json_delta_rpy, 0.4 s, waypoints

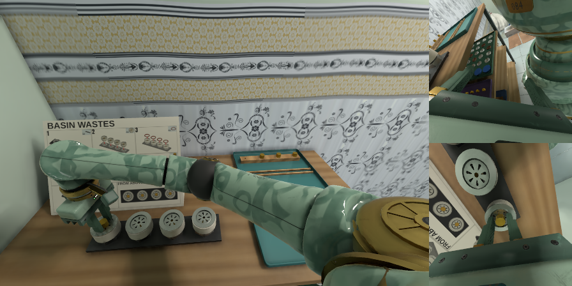R 577 -32 74, 0 0 -100, -63 78 0, 26. L 272 37 -18, -35 -82 -45, -53 57 -63, 110. Base. Head -43 33. Camera 169 -61 506, 61 -57 -54, -68 -73 0

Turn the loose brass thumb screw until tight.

{"right": {"position": {"x": 0.2, "y": 0.6, "z": 0.0}, "rotation": {"roll": 0.1, "pitch": 0.0, "yaw": 19.8}, "grip": 0.09}, "left": {"position": {"x": 0.2, "y": -0.2, "z": 0.1}, "rotation": {"roll": -0.1, "pitch": -0.7, "yaw": -0.3}}, "base": {"forward": 0.1, "left": -0.1, "turn_left": 0.0}}
